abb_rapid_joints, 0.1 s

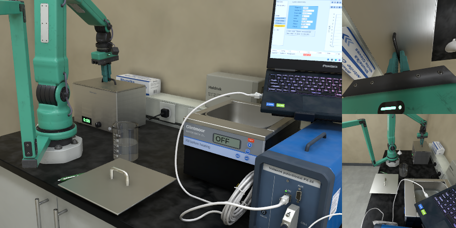R joints -63 -1 120 55 108, 163 319 205, 5 9 -99, -70 -71 -10, 7. Camera 222 -1179 493, 14 95 -28, 99 -14 3
MoveAbsJ [-62.9,-1.1,119.6,55.5,107.6], vmax, fine, tool0;
g_MoveTo 7.3;

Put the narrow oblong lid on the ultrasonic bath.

MoveAbsJ [-63.0,-1.1,119.5,55.5,107.7], vmax, fine, tool0;
g_MoveTo 29.8;
